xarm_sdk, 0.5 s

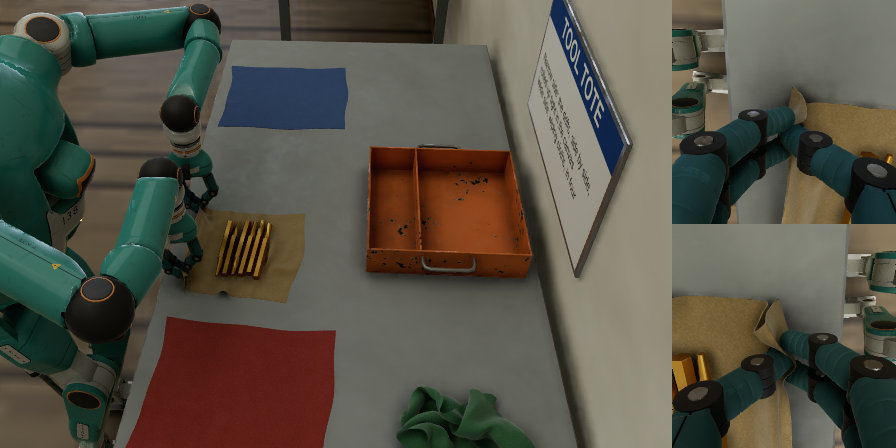R 361 -87 35, -1 -1 -100, -100 0 1, 0, tips 0 -3 146, 12 6 147, -12 6 148. L 358 96 36, 0 -1 -100, 100 -1 0, 0, tips 0 6 146, 12 -1 147, -12 -2 147. Base. Camera 700 -926 1022, -3 70 -71, 100 4 0
right.set_servo_cartesian([360.7, -86.8, 35.2, 179.7, -0.3, -89.9])
right.set_gripper_position(0)
right.move_thumb(0.0, -3.4, 146.0)
right.move_index(11.5, 5.8, 147.3)
right.move_middle(-11.5, 5.8, 148.1)
left.set_servo_cartesian([357.7, 95.6, 36.1, 180.0, 0.5, 89.7])
left.set_gripper_position(0)
left.move_thumb(0.0, 6.2, 145.5)
left.move_index(11.5, -1.3, 147.0)
left.move_middle(-11.5, -1.7, 147.0)
base.move(0.0, 0.0, 0.0)

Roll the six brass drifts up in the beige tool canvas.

right.set_servo_cartesian([359.4, -86.7, 36.1, 179.8, -0.3, -89.9])
right.move_thumb(0.0, 28.2, 124.2)
right.move_index(11.5, -20.3, 132.3)
right.move_middle(-11.5, -22.4, 132.0)
left.set_servo_cartesian([356.2, 95.7, 36.9, 179.8, 0.6, 89.7])
left.move_thumb(0.0, -24.3, 124.5)
left.move_index(11.5, 23.4, 132.1)
left.move_middle(-11.5, 24.0, 130.8)
base.move(-0.3, 0.0, 0.0)
